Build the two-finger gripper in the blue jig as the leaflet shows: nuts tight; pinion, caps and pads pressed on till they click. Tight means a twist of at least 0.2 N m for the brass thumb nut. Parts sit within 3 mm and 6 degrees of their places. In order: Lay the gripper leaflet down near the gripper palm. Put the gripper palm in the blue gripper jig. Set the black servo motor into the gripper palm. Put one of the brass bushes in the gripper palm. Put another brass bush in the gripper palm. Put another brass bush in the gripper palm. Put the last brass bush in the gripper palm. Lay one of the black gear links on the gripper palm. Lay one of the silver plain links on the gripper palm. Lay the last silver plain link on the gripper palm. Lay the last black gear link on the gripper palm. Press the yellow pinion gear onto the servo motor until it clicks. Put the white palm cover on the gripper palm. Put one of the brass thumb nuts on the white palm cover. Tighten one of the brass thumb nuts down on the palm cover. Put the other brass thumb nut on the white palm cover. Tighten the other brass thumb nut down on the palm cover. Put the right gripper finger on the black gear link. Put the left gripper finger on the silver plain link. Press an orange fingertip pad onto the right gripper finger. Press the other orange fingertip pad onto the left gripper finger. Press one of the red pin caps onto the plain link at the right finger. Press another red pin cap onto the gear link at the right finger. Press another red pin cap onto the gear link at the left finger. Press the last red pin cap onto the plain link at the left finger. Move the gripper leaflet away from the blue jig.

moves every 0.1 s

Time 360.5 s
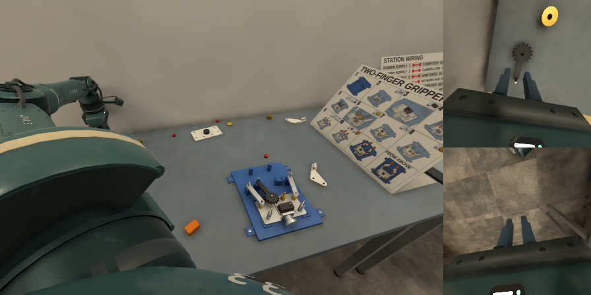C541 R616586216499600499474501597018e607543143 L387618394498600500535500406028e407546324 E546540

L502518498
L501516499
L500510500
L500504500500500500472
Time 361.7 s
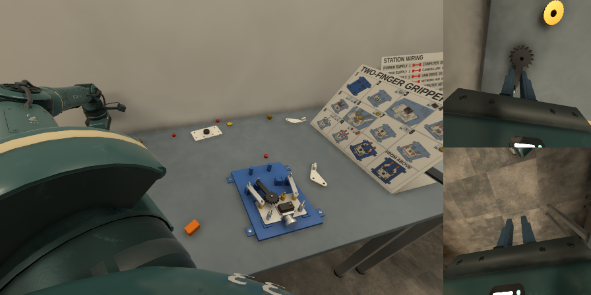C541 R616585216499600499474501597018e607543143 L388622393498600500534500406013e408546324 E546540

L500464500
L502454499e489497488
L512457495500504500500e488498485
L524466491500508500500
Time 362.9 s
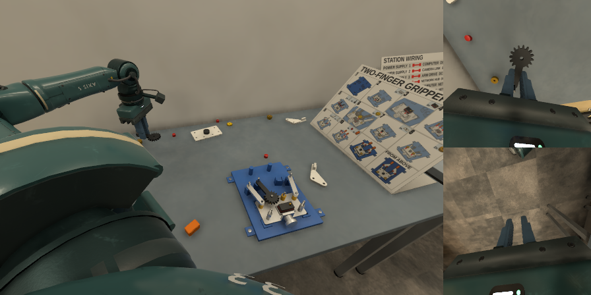C541 R616585216499600499474501597018e607543143 L434600377499600501479500402013e399544311 E546540

L557500479500520499500
L558500480500520499500
L557500480499519500500
L557501479499519500500
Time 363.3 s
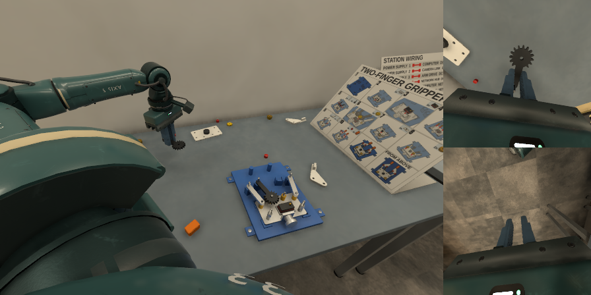C541 R616585216499600499474501597018e607543143 L461601367499600501449500414013e403543318 E546540

L557500479500520499500
L556500480500520499500
L556500480499519500500
L556500480499519500500
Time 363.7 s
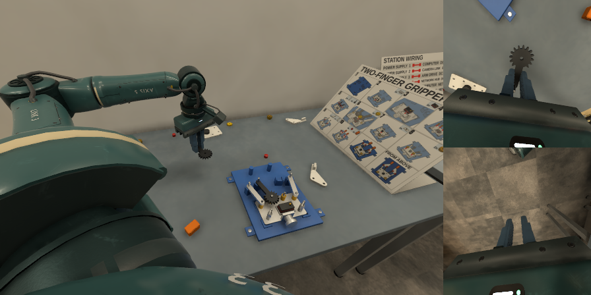C541 R616585216499600499474501597018e607543143 L486601359499600500426500432013e414545330 E546540

L557500479500520500500
Re500501500 L556500480500520499500e542501528
L556500479500520499500
L555499480500519499500
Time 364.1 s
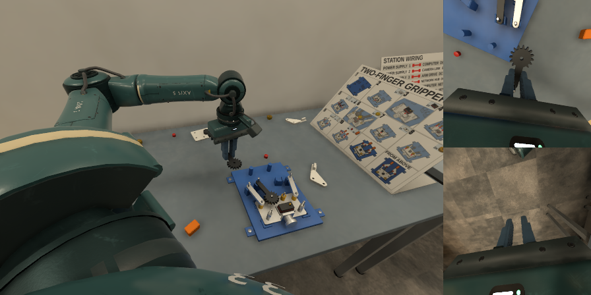C541 R616586216499600499474501597018e607544143 L510601350500600500410500457013e432546343 E546540

L556501479500519500500
L556501480500519500500
L557501480500520499500e558500511
L554503481500519499500
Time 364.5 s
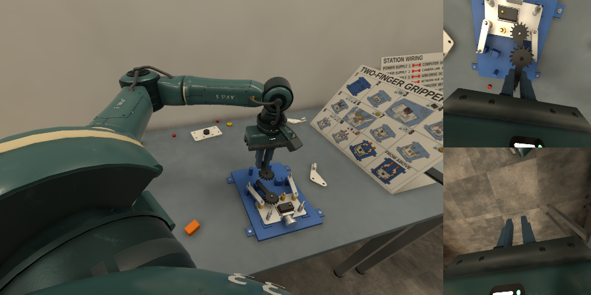C541 R616586216499600499474501597018e607544143 L534602341500600500401500485013e457548350 E546540

L547512483500516499500
L537522486500513500500
L521524492500508500500
L507521497
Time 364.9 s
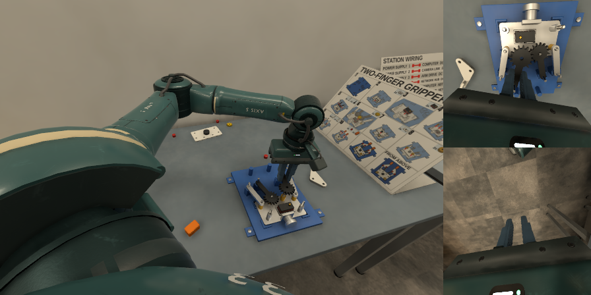C541 R616586216499600499474501597018e607544143 L547610336499600500400499501013e474551350 E546540

L500512500500500499500
hold
hold
hold
L499501501
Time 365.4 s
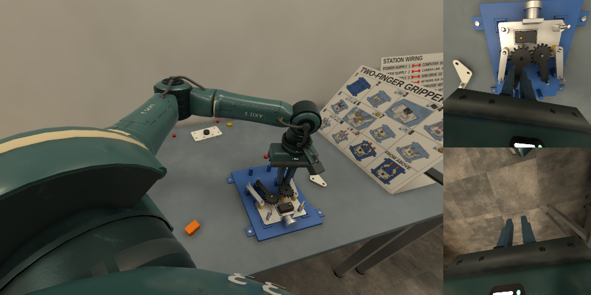C541 R616586216499600499474501597018e607544143 L547612336500600500400500501013e474552350 E546540

L499502501500499500500
L499503501
L500504500
L500505500
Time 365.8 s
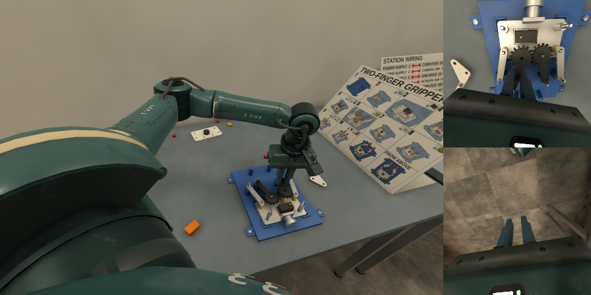C541 R616586216499600499474501597018e607544143 L547614336500600500400500500013e473553350 E546540

L500505500
L500505500
L500505500
L500505500
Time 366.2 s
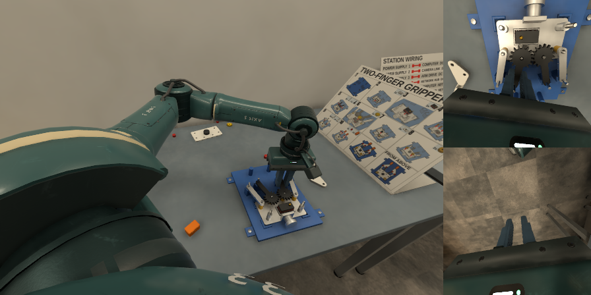C541 R616586216499600499474501597018e607544143 L547616336500600500400500500013e473554350 E546540

L500505500
L500505500
hold
L500502500
hold
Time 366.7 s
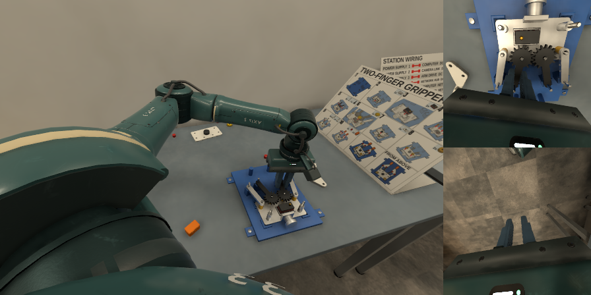C541 R616586216499600499474501597018e607544143 L547617336500600500400500500013e474555349 E546540

hold
L500500500
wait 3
L500500500500500500514
L500500500500500500505
hold
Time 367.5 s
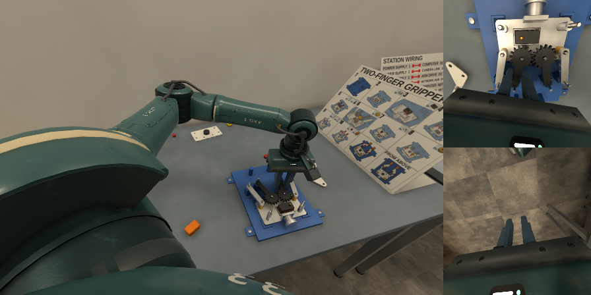C541 R616586216499600499474501597018e607544143 L547617336500600500400500500018e474555349 E546540

hold
L500496500
L500486501
L499475504501499500500
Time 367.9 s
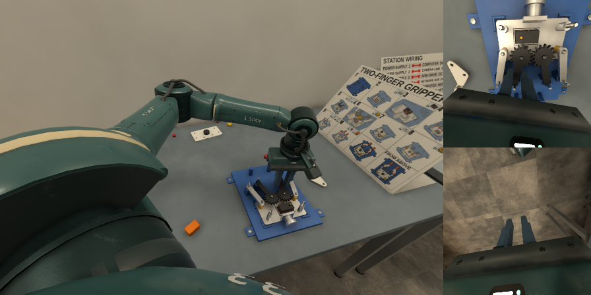C541 R616586216499600499474501597018e607544143 L547615336500600500400500500018e473554350 E546540

L496467512502499500500
L491467526504498501525
L484479544506497502500
L479490557508496502500
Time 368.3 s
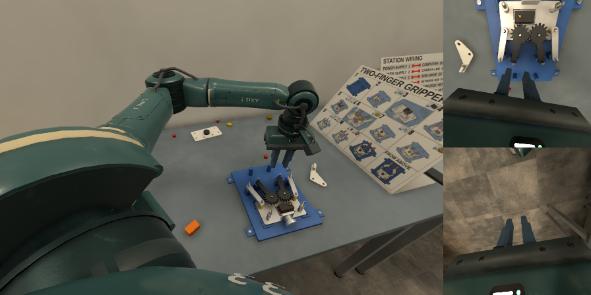C541 R616586216499600499474501597018e607544143 L543603347499600506400499497029e469548350 E546540

L477497562509495502500
L477499562510496502500
L477500563510496502500
L478500562510496501500
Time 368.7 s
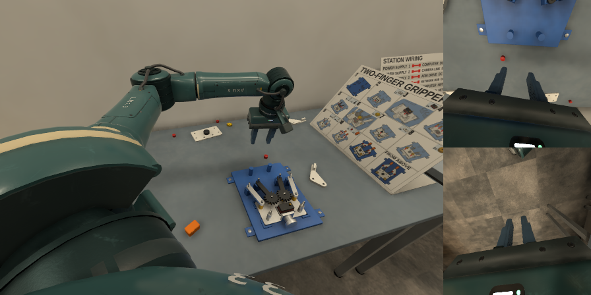C541 R616586216499600499474501597018e607544143 L533602374495598519401497490043e462547350 E546540

L477499563510496501500
L477499563510495501500
L478499561510496501500e499496500
L478499562511496501500
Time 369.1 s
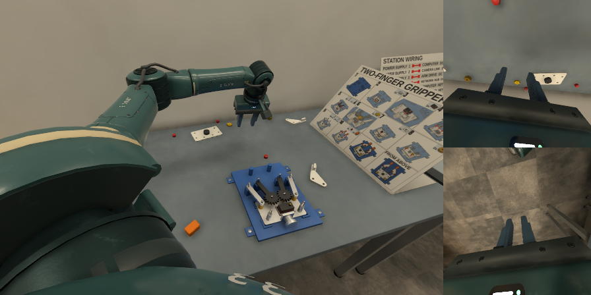C541 R616586216499600499474501597018e607544143 L524602398492595530401497484043e460546350 E546540

L478499562511496501500
L478502561510496501500
L480507558510497500500
L483517550509497500500
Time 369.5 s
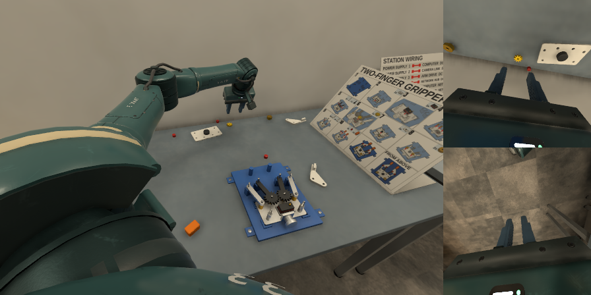C541 R616586216499600499474501597018e607544143 L513602427488589544403498478043e466547350 E546540

L490532531506498500500
L496539514
L500534504
L501524501
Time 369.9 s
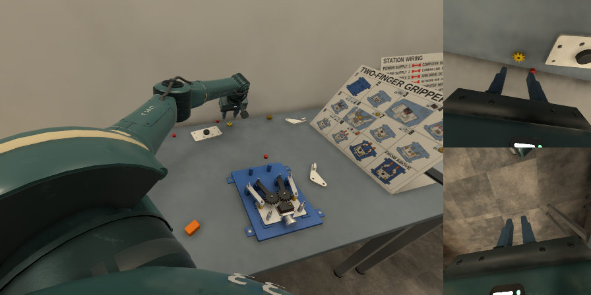C541 R616586216499600499474501597018e607544143 L510616435487587548403499476043e473554349 E546540

hold
L501503500
hold
hold
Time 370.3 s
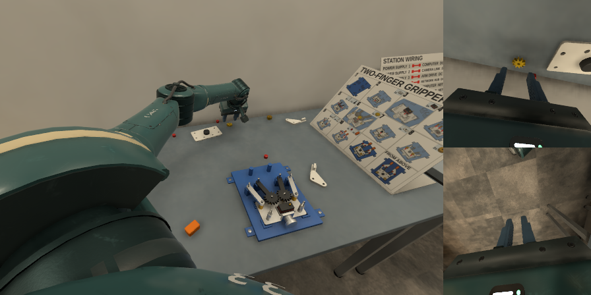C541 R616586216499600499474501597018e607544143 L510619435487586549403499476043e474556349 E546540

L500506499
L500511499
L500513500501500500500
L500511500
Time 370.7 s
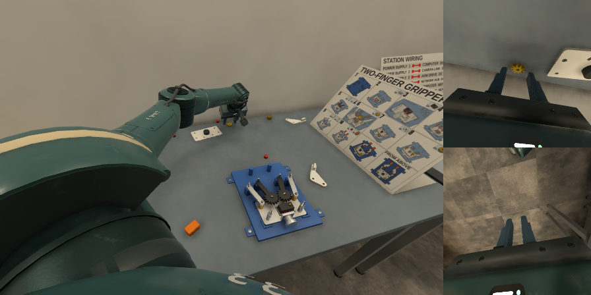C541 R616586216499600499474501597018e607544143 L510623435487586549403500476043e474557349 E546540

L500507500
L500504500500500500474
hold
hold
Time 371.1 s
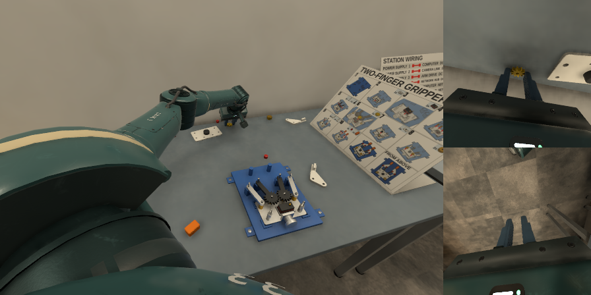C541 R616586216499600499474501597018e607544143 L510625435487586549403500476029e475559349 E546540

hold
hold
hold
L500498500
L500489500
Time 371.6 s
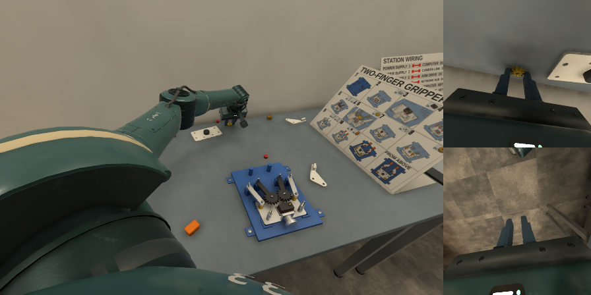C541 R616586216499600499474501597018e607544143 L510624435487586549403499476028e475558349 E546540

L500478500
L500463500
L501452498499498499500
L504455489498492495500
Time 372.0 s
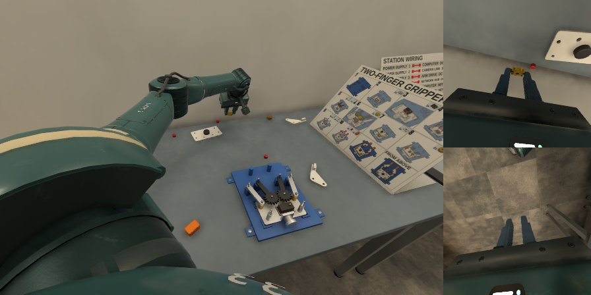C541 R616586216499600499474501597018e607544143 L511607434488586549404501473028e471551350 E546540

L508467477497484490500
L512483465495474484500
L515494455492466480500
L516500451491462480500
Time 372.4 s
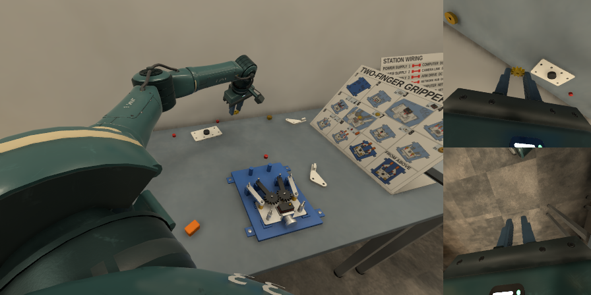C541 R616586216499600499474501597018e607544143 L516600418492592537425519437028e463547350 E546540

L516502451490461482500
L516503450489461484500
L517503450489460485500
L517502450488459486500
